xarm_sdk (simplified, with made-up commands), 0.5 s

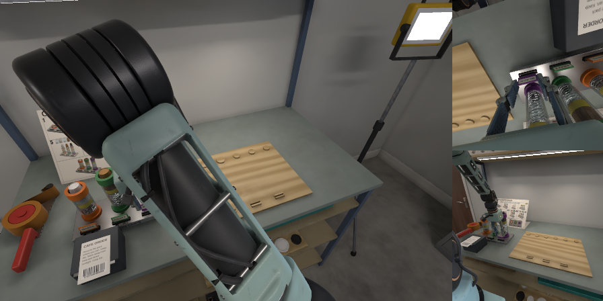R 504 190 91, 16 -1 -99, 0 100 -1, 49. Base. Camera -1 105 691, 71 -27 -65, -36 -93 0
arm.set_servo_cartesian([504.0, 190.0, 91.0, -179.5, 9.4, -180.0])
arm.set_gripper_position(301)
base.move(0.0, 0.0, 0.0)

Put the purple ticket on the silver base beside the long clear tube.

arm.set_servo_cartesian([506.0, 192.4, 83.4, -179.7, 9.9, -180.2])
arm.set_gripper_position(265)
base.move(-0.1, 0.0, 0.0)
